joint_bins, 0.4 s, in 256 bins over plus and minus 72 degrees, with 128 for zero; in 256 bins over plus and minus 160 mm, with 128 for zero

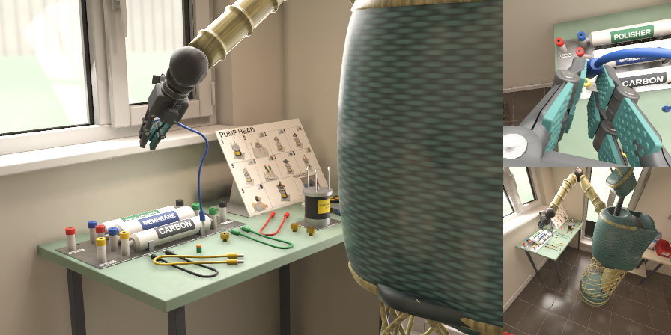R joints 135 30 39 121 65 55 -45, 770 -149 1100, 65 -13 -75, -52 -79 -32, 13. Torso joints 690. Base. Camera -200 1024 1316, 49 -85 -19, -87 -50 -2

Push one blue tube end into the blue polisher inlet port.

129 130 125 130 127 126 121 0 128 128 128 128
